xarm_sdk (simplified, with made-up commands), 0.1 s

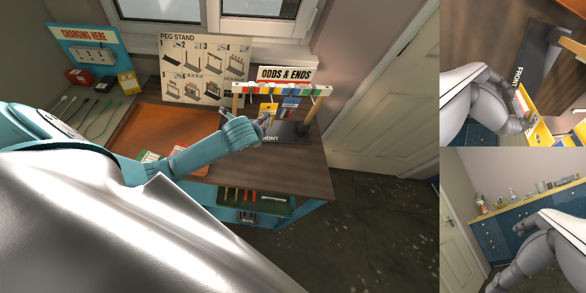R 233 -493 100, 93 16 -34, 25 -93 25, 96, tips 15 -12 123, 21 106 124, 4 106 125. L 516 168 164, 100 1 -10, 9 11 99, 30, tips 14 -16 124, 16 -77 126, 6 -44 67. Base. Head 38 55. Camera 108 44 602, 45 35 -82, 62 -79 0
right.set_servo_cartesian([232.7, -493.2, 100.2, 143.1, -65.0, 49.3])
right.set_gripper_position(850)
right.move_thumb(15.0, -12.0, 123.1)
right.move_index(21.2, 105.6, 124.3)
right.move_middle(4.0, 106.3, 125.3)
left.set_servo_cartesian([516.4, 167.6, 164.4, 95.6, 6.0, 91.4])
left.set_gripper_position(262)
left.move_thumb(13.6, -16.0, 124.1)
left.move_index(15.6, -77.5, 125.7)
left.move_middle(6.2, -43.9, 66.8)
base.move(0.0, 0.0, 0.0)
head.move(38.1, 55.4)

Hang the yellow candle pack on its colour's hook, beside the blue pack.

right.set_servo_cartesian([232.3, -493.1, 100.4, 143.0, -65.0, 49.4])
left.set_servo_cartesian([532.2, 161.5, 164.9, 94.1, 2.3, 88.8])
left.set_gripper_position(133)
left.move_thumb(13.8, -21.7, 123.4)
left.move_index(16.0, -71.8, 125.2)
left.move_middle(6.2, -43.9, 66.7)
base.move(0.0, 0.2, 0.0)
head.move(37.9, 55.4)
